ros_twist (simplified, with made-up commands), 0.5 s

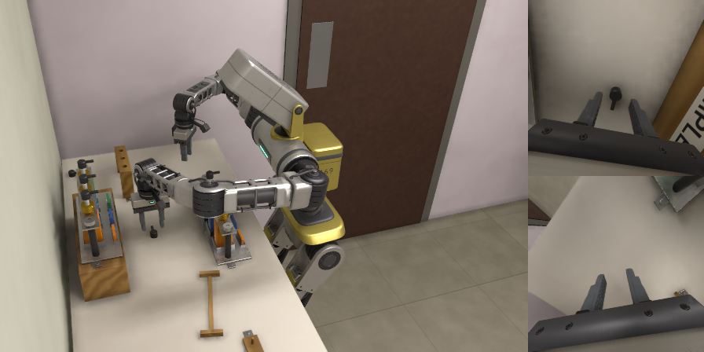R 298 -317 957, 0 0 -100, 52 86 0, 36. L 474 -22 898, 0 0 -100, 100 2 0, 47. Base. Camera 600 1325 1983, -29 -78 -56, -95 33 3

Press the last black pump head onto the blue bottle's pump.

right_twist: {linear: {x: 0.000, y: 0.000, z: 0.000}, angular: {x: 0.00, y: 0.00, z: 0.00}}
right_gripper: {position: 0.036}
left_twist: {linear: {x: -0.002, y: 0.001, z: -0.063}, angular: {x: 0.00, y: 0.01, z: 0.01}}
left_gripper: {position: 0.047}
cmd_vel: {linear: {x: 0.000, y: 0.000}, angular: {z: 0.000}}
